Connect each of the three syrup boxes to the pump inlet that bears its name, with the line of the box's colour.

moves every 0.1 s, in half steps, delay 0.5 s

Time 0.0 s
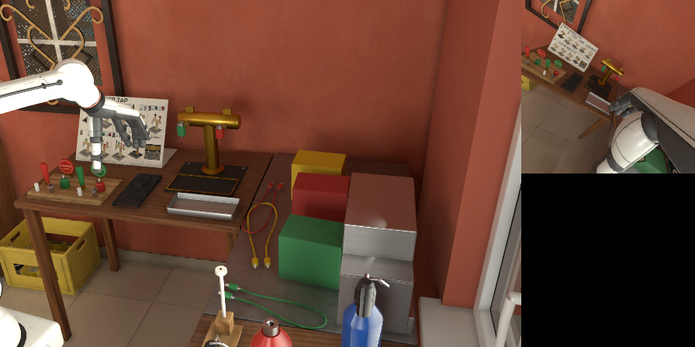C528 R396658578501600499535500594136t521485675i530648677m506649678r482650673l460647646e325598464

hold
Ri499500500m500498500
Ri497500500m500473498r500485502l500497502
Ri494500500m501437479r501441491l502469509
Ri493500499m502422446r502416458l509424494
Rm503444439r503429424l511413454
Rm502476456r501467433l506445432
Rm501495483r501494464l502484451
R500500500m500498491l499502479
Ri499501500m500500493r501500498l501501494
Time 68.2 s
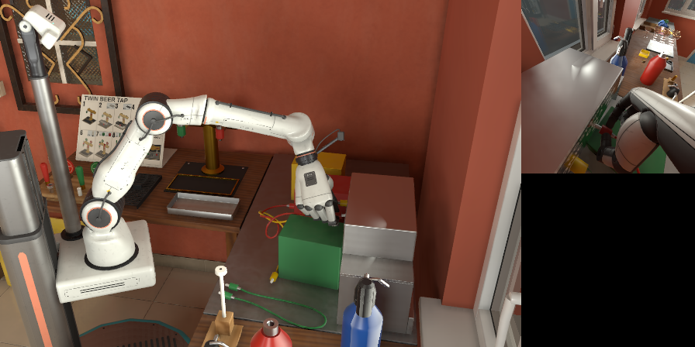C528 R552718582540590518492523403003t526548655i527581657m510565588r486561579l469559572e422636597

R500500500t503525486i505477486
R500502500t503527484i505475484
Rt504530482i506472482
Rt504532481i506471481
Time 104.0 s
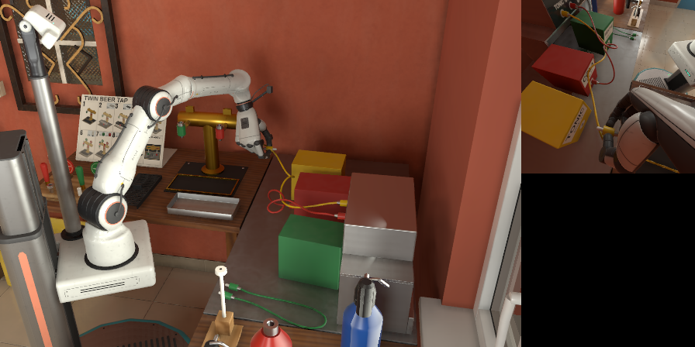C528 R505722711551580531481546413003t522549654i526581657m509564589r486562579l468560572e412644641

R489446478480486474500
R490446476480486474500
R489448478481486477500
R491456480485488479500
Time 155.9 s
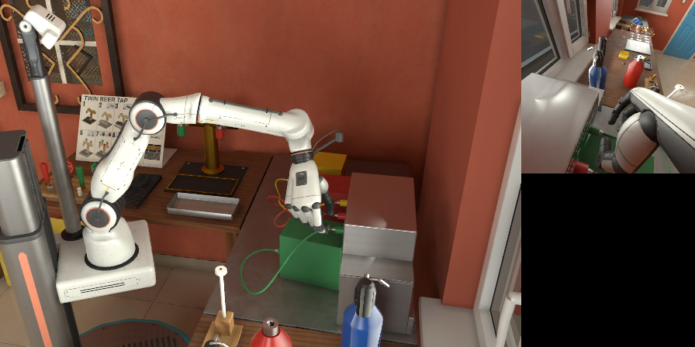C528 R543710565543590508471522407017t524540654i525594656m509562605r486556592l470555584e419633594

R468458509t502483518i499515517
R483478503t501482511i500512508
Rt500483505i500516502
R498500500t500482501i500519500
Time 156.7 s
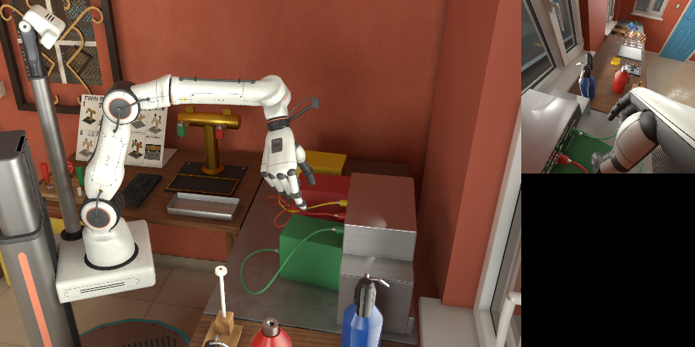C528 R528687569543590508471522407057t523512676i521619678m508562605r486557593l470555585e402626595

hold
hold
Rt500499500
hold
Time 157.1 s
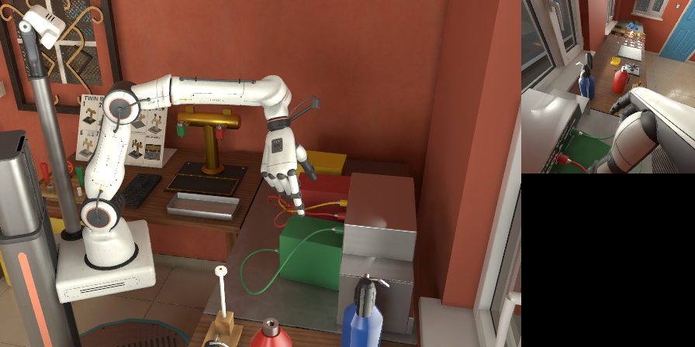C528 R528687569542590508471522407092t521490676i521644677m508562605r486557593l470555585e402626595

hold
hold
hold
hold
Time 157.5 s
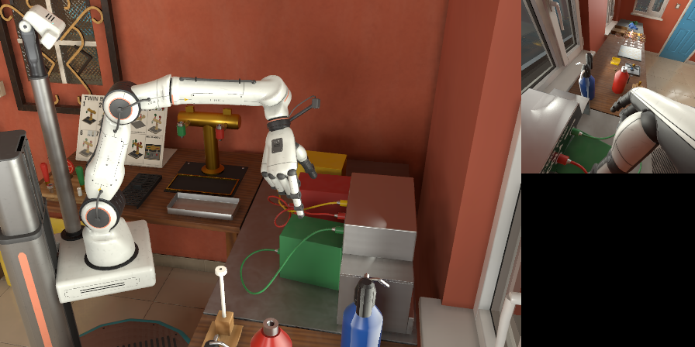C528 R528687569542590508471522407098t521485675i521648676m508562605r486557593l470555585e402626595

hold
hold
hold
hold
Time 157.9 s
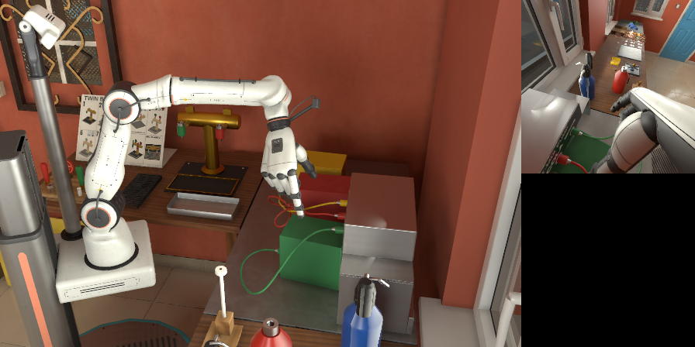C528 R528687569542590508471522407099t521484675i521648676m508562605r486557593l470555585e402626595

done
